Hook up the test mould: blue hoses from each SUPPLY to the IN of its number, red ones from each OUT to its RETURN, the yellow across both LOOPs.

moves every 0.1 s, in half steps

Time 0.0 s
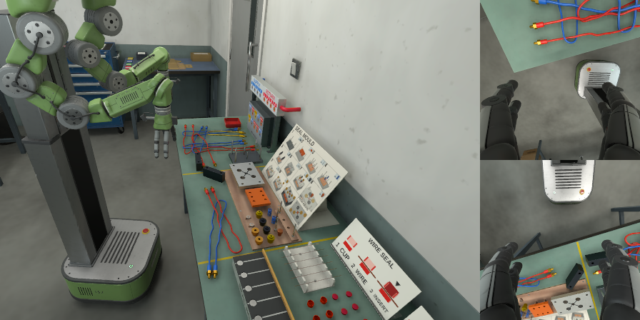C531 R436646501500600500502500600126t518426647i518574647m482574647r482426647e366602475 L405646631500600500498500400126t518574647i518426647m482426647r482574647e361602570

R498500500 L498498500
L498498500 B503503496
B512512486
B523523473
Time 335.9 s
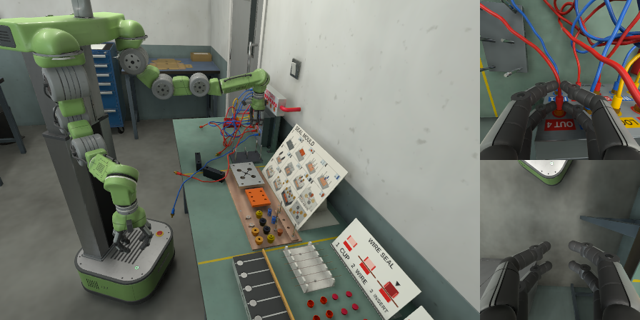C531 R431681401500600500593500536027t518479647i518521646m482522646r482479646e380630458 L535657600499600506472494596001t519507647i518490647m482488646r482510646e460604583

L496500500t500506498i500499497m500500498r500501499
Lt500512500i500491500m500493501r500509501
Lt500512500i500488500m500492501r500509501
Lt500509501i500489501m500492501r500509501
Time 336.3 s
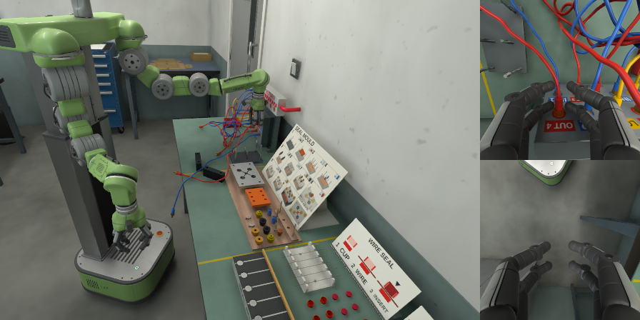C531 R431681401500600500593500536027t518479647i518521646m482522646r482479646e380630458 L535658600499600506472494596020t519519646i518482646m482482647r482518646e460604583

Lt500502500i500495500m500496500r500504500
R498496500 L498492500i500499500m500499500r500501500
R498482500e502484498 L498480500i500502500m500501500r500499500e504482500
R498466500e502468498 L498464500e504466500
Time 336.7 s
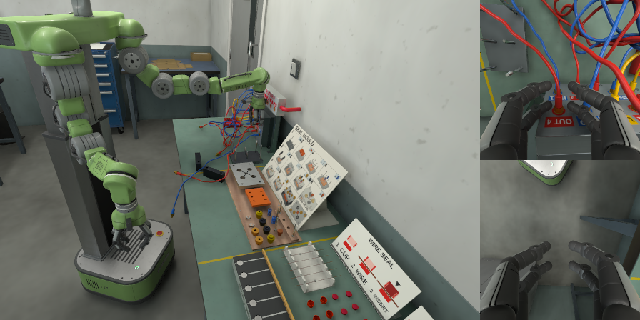C531 R431679401500600500593500536027t518479647i518521646m482522646r482479646e380628458 L535656600499600506472494596024t519519646i518480646m482480647r482520646e460602584

R498454500e502458498 L498452500e504456500
R496452500e502456498 L496450500e504454500
R498454500e502456498 L496452500e502454500
R498456500e502456498 L498454500e502454500
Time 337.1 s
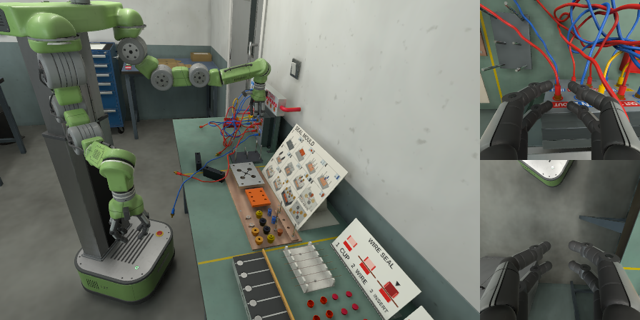C531 R431669401500600500593500536027t518479647i518521646m482522646r482479646e380618458 L535645600499600506473494596022t519519646i518481646m482480647r482520646e460592584

R498458500e502456498 L498458500e502456500
R498468500e502462500 L498468500e502462500
R498484502e502478500 L496484500e502478500
R498496502 Le500492500
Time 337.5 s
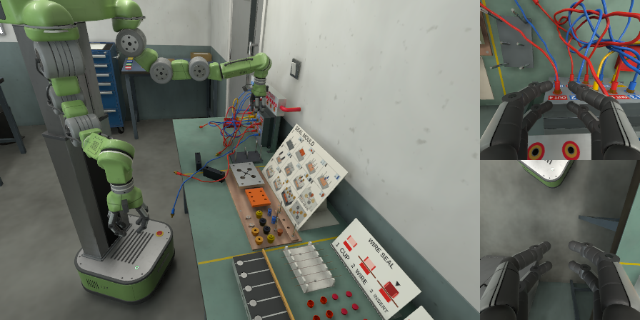C531 R431662402500600500593500536027t518479647i518521646m482522646r482479646e380611458 L535639600499600506473494596022t519519646i518481646m482480647r482520646e460585584

hold
hold
hold
L488480495498498500500
L477462490494494502500
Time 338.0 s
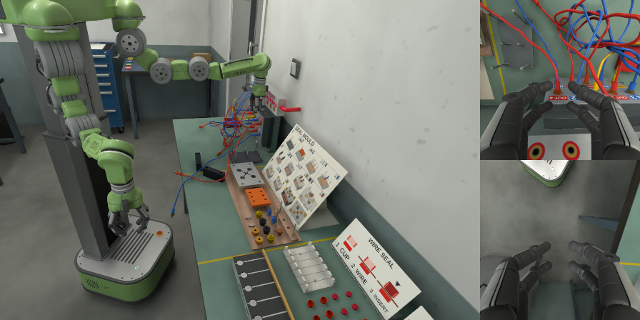C531 R431662402500600500593500536027t518479647i518521646m482522646r482479646e380611458 L534638600499600505472495596022t519519646i518481646m482480647r482520646e459584583

L461444489492490503500
L448434491492484503500
L442448500494476504500
L439468514494466504500e459494507
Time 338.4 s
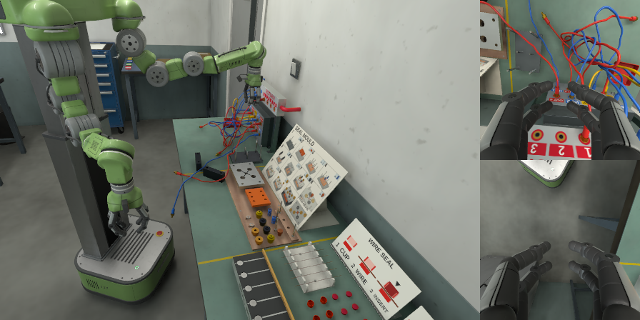C531 R431662402500600500593500536027t518479647i518521646m482522646r482479646e380611458 L524626598497600500460499592022t519519646i518481646m482480647r482520646e452579584

L432484528496458502500e455512511
L425494537500454502500
L421498543500452502500
L419500543498450502500e439508510
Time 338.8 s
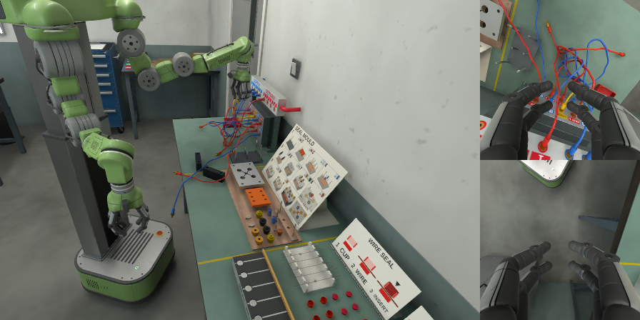C531 R431662402500600500593500536027t518479647i518521646m482522646r482479646e380611458 L509624605498600498432501574022t519519646i518481646m482480647r482520646e439581586

Re502500498 L425506543498450502500e449520511
Re502498498 L433514544498452502500e457526511
L439524546498452504500
L443530548496452504500
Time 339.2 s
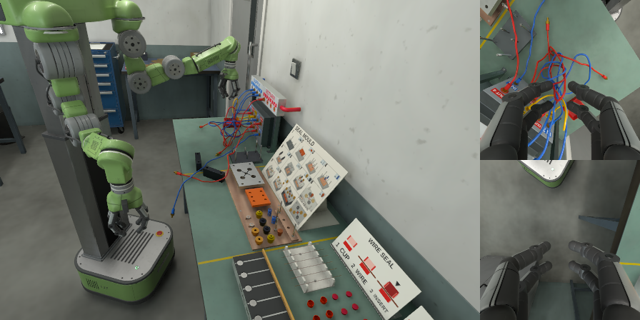C531 R431662401500600500593500536027t518479647i518521646m482522646r482479646e380611458 L494627615499600495410501544022t519519646i518481646m482480647r482520646e427586588

L445534549496450502500
L445536549498450502500
L445536549498452502500
L447536549496452502500
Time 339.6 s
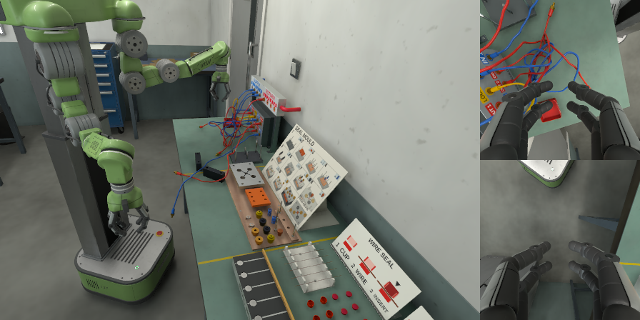C531 R431662402500600500593500536027t518479647i518521646m482522646r482479646e380610458 L483635626500600492400501508022t519519646i518481646m482480647r482520646e419592590

L447538547496452502500
L449542543496452500500
L454556537494456498500
L456570531490460495500
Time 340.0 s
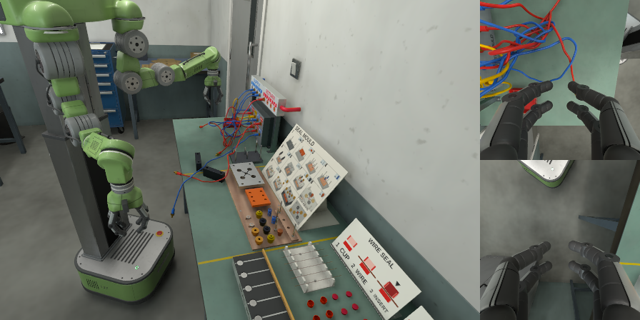C531 R431662402500600500593500536027t518479647i518521646m482522646r482479646e380610458 L472645635504599488404501472022t519519646i518481646m482480647r482520646e413598592

L456584525486460493500
L458592523486458493500
L463592522486460493500
L465584520488462493500
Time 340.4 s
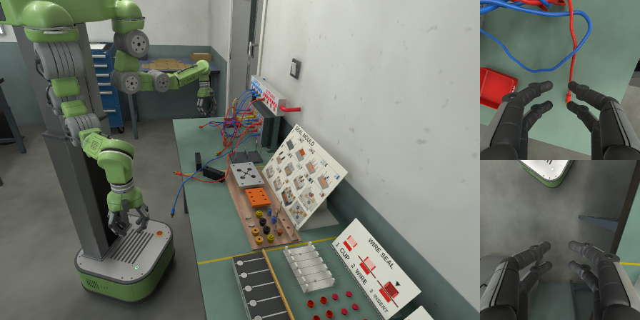C531 R431662402500600500593500536027t518479647i518521646m482522646r482479646e380610458 L464665640514597480418500443022t519519646i518481646m482480647r482520646e406607593

L473562512492472494500
L482538507496482496500
L490516503498492498500
hold
